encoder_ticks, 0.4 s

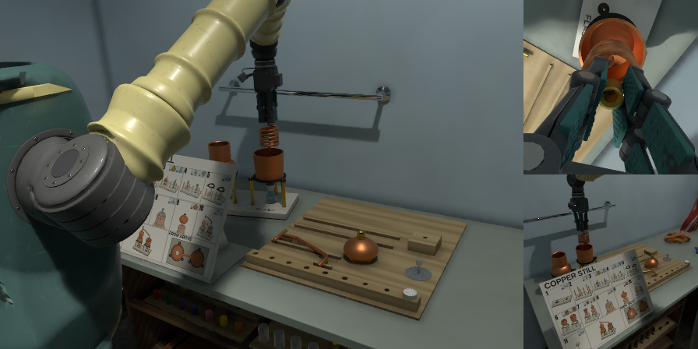R joints 126 2 42 70 -37 -69 -68, 869 65 1074, 0 0 -100, 95 32 0, 17. Torso joints 619. Camera -266 -781 1397, 74 58 -34, 60 -80 -6
3480,2075,2522,2847,1631,1261,1277,17,619

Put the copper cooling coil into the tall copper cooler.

3447,2062,2503,2863,1622,1313,1289,0,620
